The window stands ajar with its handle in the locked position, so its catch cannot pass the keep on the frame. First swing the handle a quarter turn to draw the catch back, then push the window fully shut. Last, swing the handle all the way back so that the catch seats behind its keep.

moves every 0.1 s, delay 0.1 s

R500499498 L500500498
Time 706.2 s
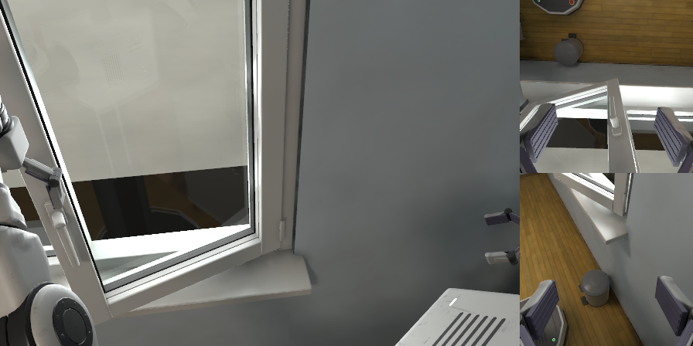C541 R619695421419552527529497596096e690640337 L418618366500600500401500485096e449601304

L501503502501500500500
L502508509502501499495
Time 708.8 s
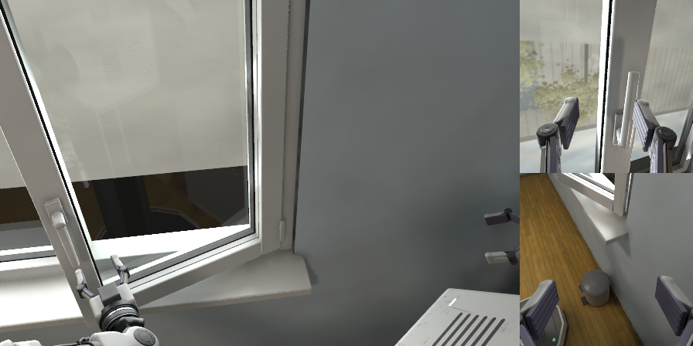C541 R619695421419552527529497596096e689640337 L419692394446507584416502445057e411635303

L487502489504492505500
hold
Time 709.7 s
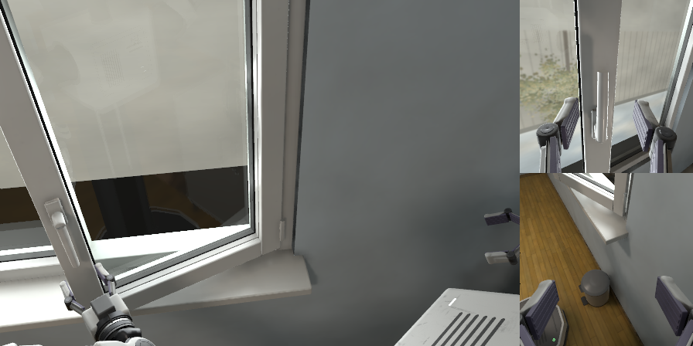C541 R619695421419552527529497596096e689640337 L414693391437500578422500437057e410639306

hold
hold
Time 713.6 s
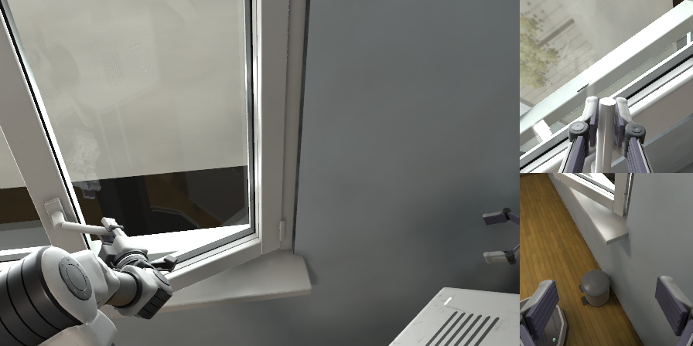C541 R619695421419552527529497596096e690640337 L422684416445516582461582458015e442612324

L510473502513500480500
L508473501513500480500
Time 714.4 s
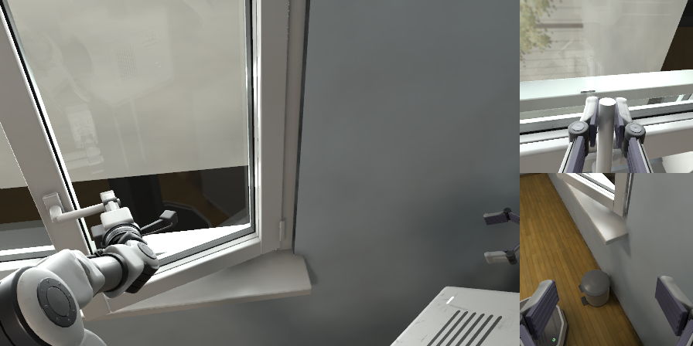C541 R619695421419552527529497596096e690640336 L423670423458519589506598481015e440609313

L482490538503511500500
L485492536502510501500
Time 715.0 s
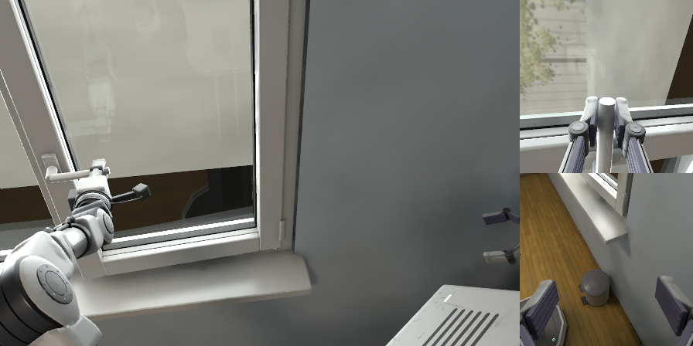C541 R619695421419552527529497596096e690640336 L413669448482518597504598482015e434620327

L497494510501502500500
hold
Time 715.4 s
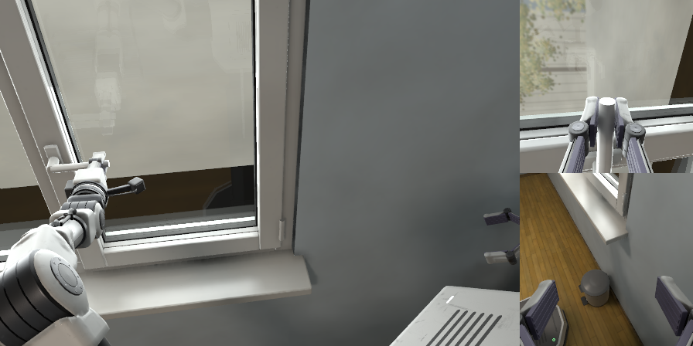C541 R619695421419552527529497596096e690640336 L412669452486518597503598482015e435622330

L499501502501500506500
L498507503500500512500
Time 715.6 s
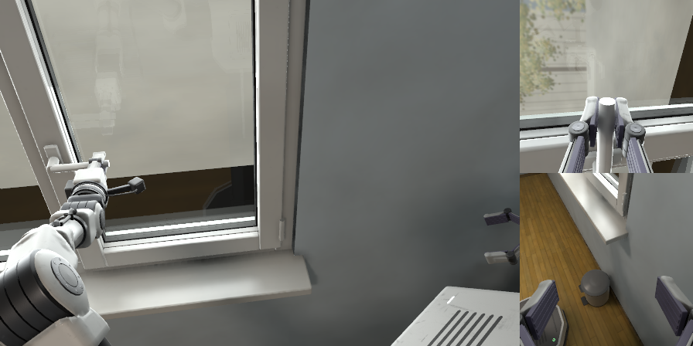C541 R619695421419552527529497596096e690640336 L412669452486518597503598482015e435622330

L496515503498501519500
L494523503495501524500
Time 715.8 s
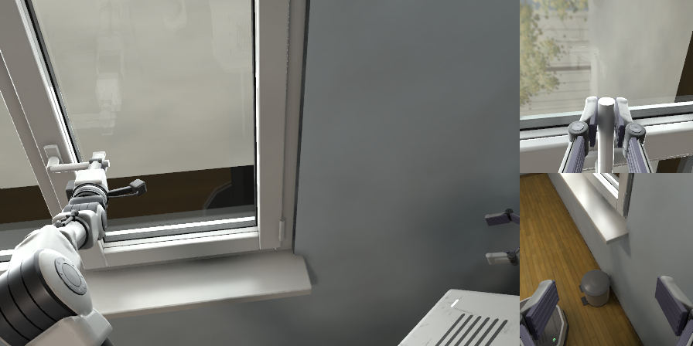C541 R620695420419552527529497596096e690640336 L412669452484516597497599484016e435622331

L492531503494501525500
L489533503494500525500
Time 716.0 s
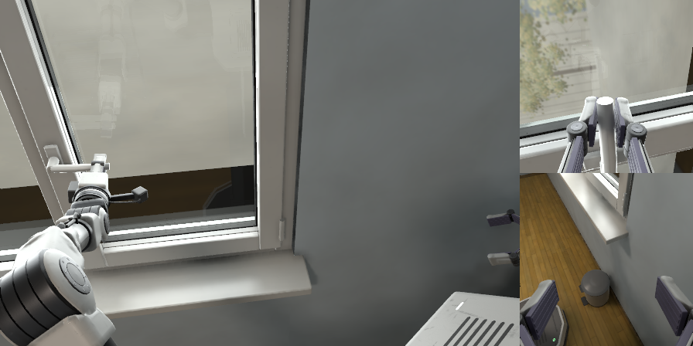C541 R620695420419552527529497596096e689640337 L411673452481515597479596482017e434624334

L486533502494500525500
L483531502494500524500
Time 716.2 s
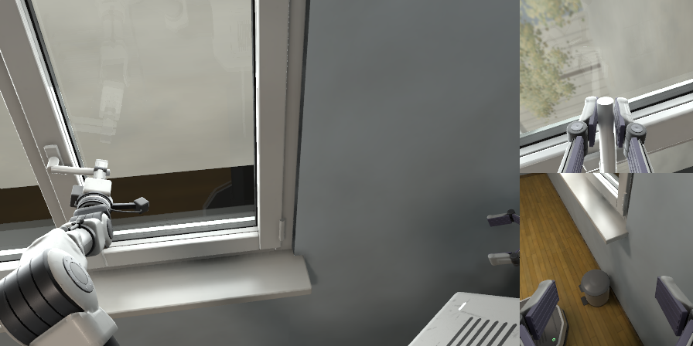C541 R621695420419552527529497596096e689639337 L410676451480514597468593480017e434625335

L481529502494500523500
L479526501494500523500
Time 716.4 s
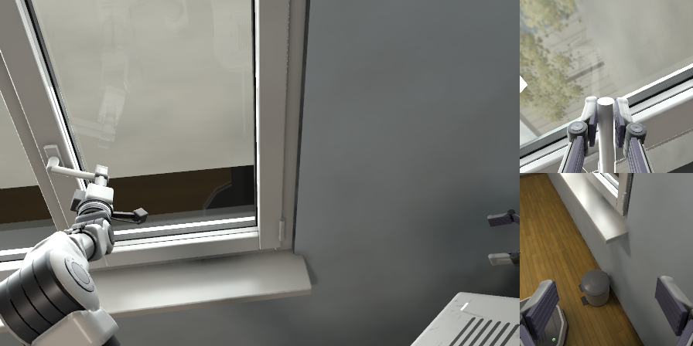C541 R621695420419552527529497596096e689639337 L409680451478513597455586478016e433628336

L477524501494499523500
L475521501495499523500
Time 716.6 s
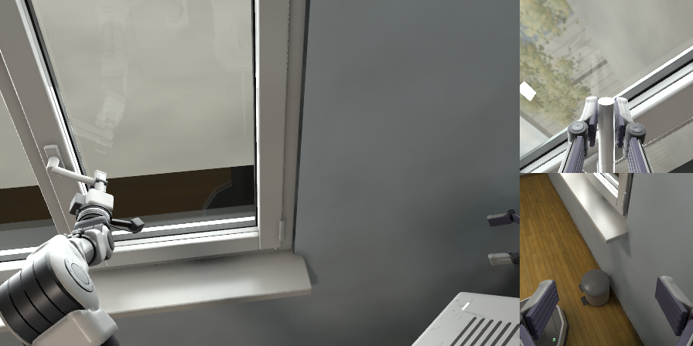C541 R621695420419552527529497596096e689639337 L407684451476512596443578476016e432630337

L474518501496499523500
R496498500 L473516500496500524500
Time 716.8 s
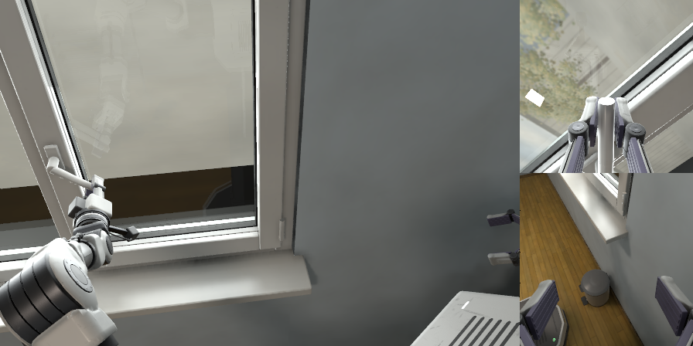C541 R621695420419552527529497596096e689639337 L404687451474511596433569473015e431632338

L472514500496500524500
L471511499495499523500
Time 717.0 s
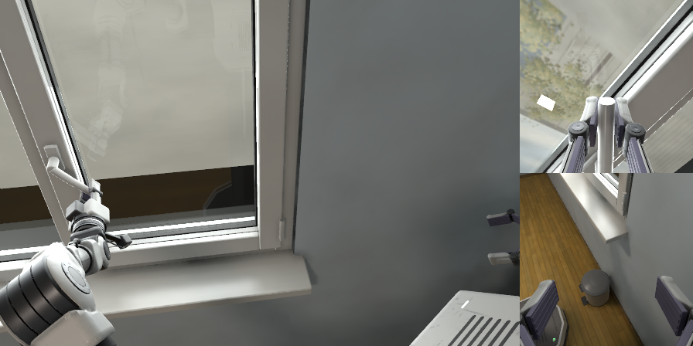C541 R621695421419552527529497596096e689639337 L401689450473509596423557473015e429635339

L471509499496499522500
L470506499496499522500
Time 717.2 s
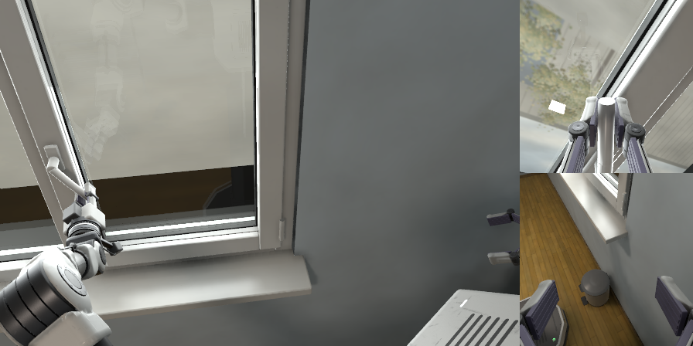C541 R621695421419552527529497596096e689639337 L398691450471508596415545471015e428637339

L469504499497499522500
L469502498497499522500
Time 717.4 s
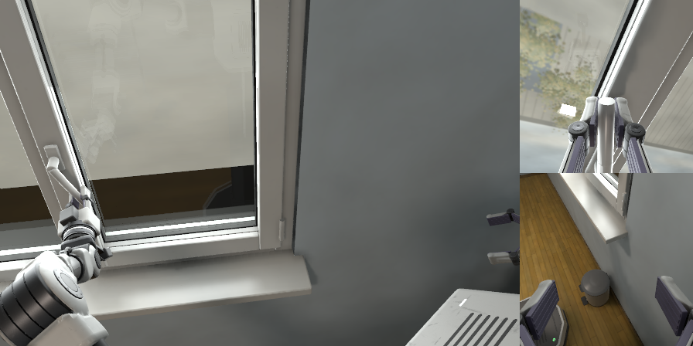C541 R621695421419552527529497596096e689639337 L395693449471506595410531471015e426639339

L470499499498498520500
R496499498 L472497499498498517500
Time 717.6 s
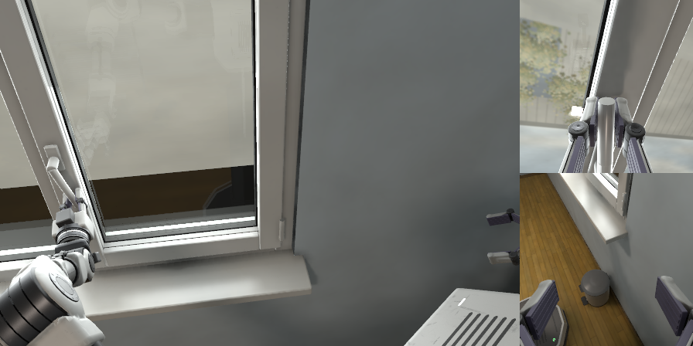C541 R620695421419552527529497596096e689639337 L391694448471504596406517470015e424641339

L476496499499498513500
L481495500500499509500
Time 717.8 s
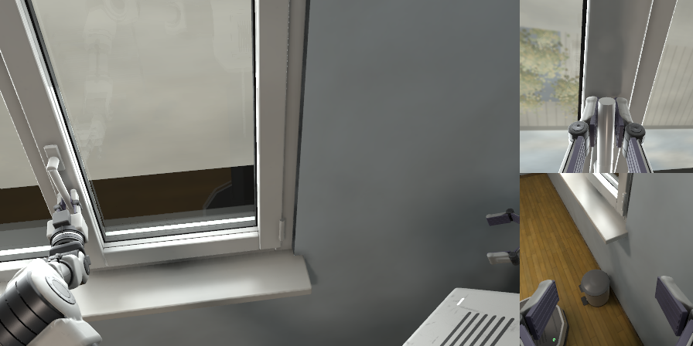C541 R620695421419552527529497596096e689639337 L388694448470502595405506470015e423643338

L488495501
R497498498 L493495502
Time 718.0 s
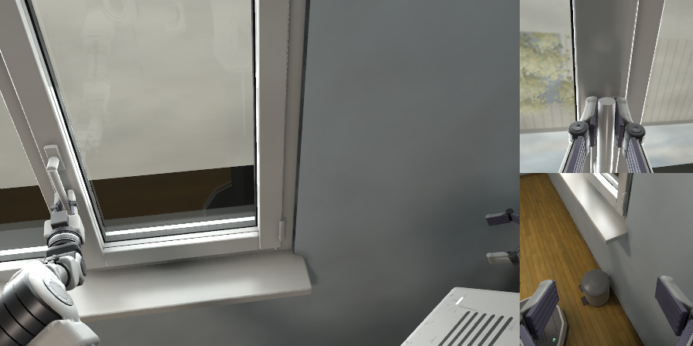C541 R620695421419552527529497596096e689640337 L387694448470501595405501470015e422644338

L494495502501498501500
hold
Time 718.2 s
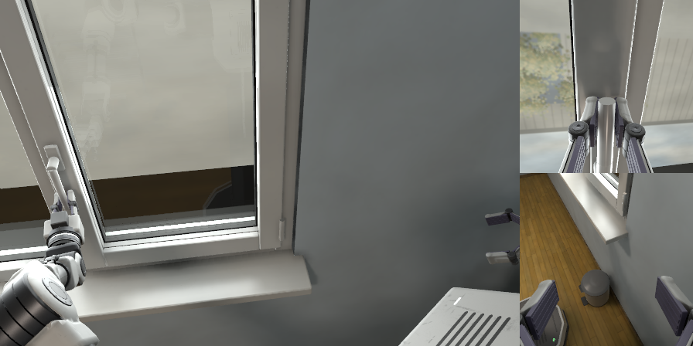C541 R620695421419552527529497596096e689640337 L387694448470501595405501470015e422643338

R499499498
L494495501
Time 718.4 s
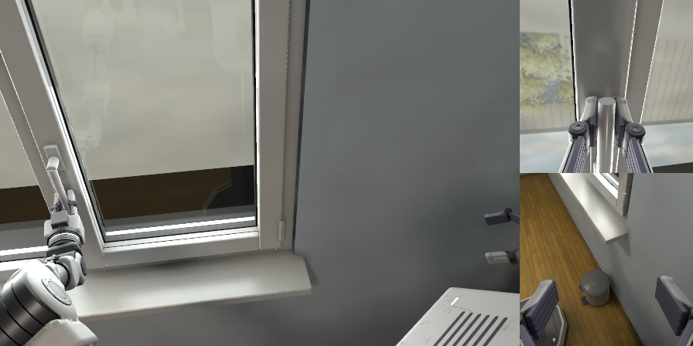C541 R620695421419552527529497596096e689640337 L387694448469501595405501469015e423643338

hold
L494500501501499501540
L496500502501499501540
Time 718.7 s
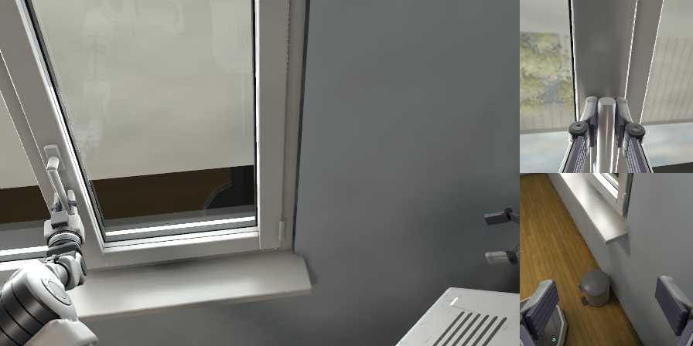C541 R619695421419552527529497596096e690640337 L387694448469501595405501469015e423643338

L499502498500499501540
L504502490500500501540
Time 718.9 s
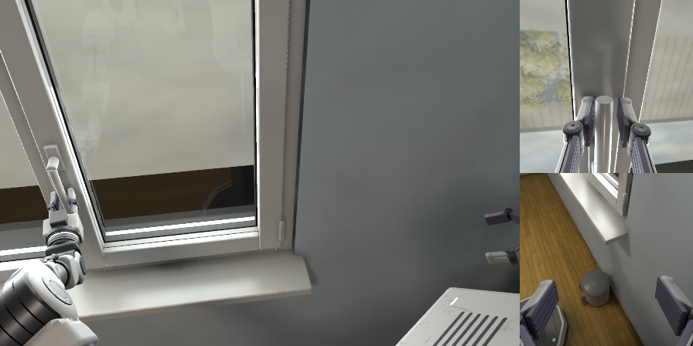C541 R619695421419552527529497596096e690640337 L386694449469500595405501469045e423643339

L508500477500500500534
L512499462
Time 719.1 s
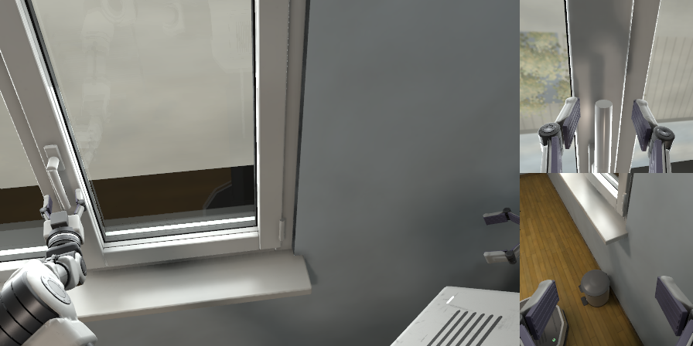C541 R619695421419552527529497596096e689640337 L386694448469500595405500469055e422643338

L516498451500500500540
L517499445
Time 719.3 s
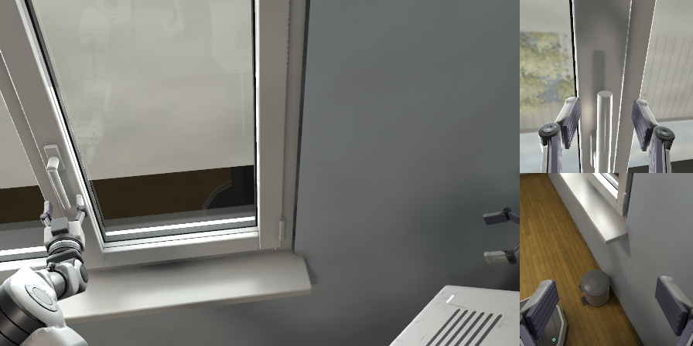C541 R619695421419552527529497596096e690640336 L389694441468501595405500468055e419641332

L516500450
L512500462
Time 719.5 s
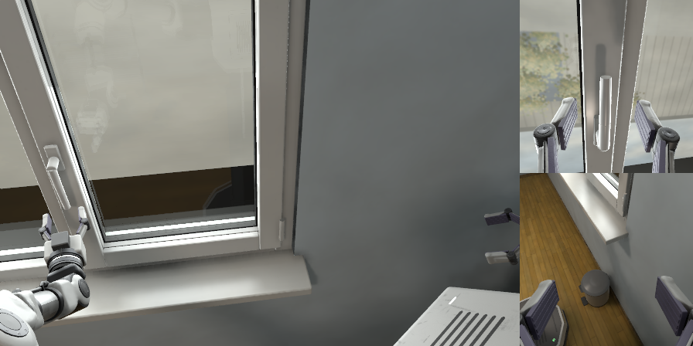C541 R619695421419552527529497596096e690640336 L392694431468501595405500468070e413641320

R500500499 L508500478
L504500491
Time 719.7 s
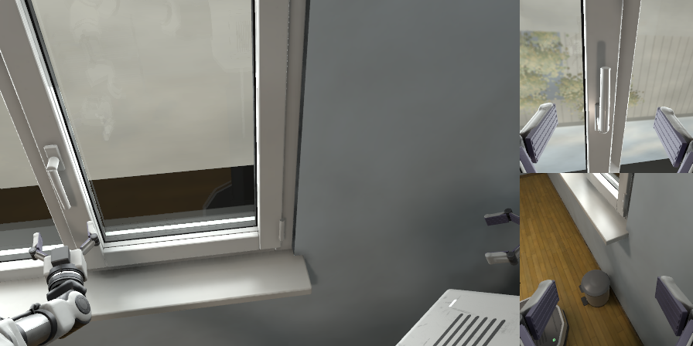C541 R619695421419552527529497596096e689640337 L395694422468500595405500468095e408644310

hold
hold
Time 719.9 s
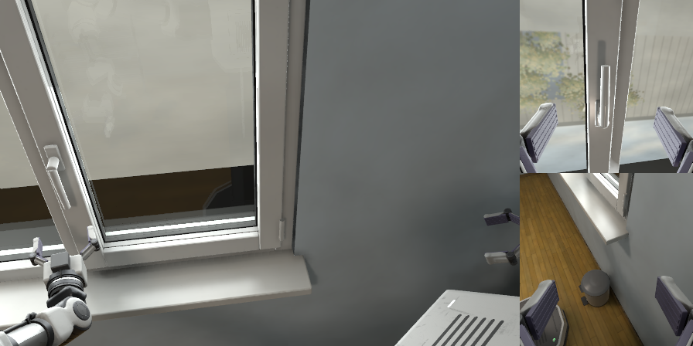C541 R619695421419552527529497596096e689640337 L396694420468501595405500468095e406645307

hold
hold
